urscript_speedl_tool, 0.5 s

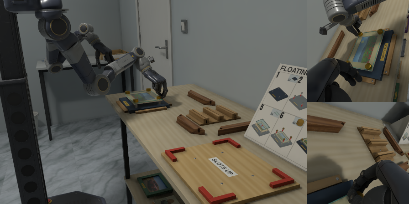R 12 402 1467, 1 100 0, 85 -1 -52, 0, tips 26 47 118, 23 56 124, 7 65 126, -10 41 57, -21 40 52. L -289 272 1667, 0 100 -1, -90 0 44, 52, tips 15 -13 125, 23 -80 125, 6 -81 125, -10 -40 66, -21 -40 59. Base. Camera 463, -1 28 96, 100 5 0

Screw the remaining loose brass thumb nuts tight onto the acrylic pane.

speedl(in_tool([-0.004, 0.002, -0.002, 0.01, 0.00, -0.12]), a=5) # right
rq_move(255) # right
set_thumb([-0.007, -0.041, 0.018]) # right
set_index([0.004, 0.022, 0.007]) # right
set_middle([0.001, 0.030, 0.016]) # right
set_ring([0.000, -0.001, 0.007]) # right
set_little([0.001, -0.002, 0.006]) # right
speedl(in_tool([0.000, 0.001, 0.000, 0.00, 0.00, 0.00]), a=5) # left
rq_move(116) # left
set_thumb([0.000, 0.000, 0.000]) # left
set_index([0.000, 0.000, 0.000]) # left
set_middle([0.000, 0.000, 0.000]) # left
set_ring([0.000, 0.000, 0.000]) # left
set_little([0.000, 0.000, 0.000]) # left
set_base([0.000, 0.000, 0.000])
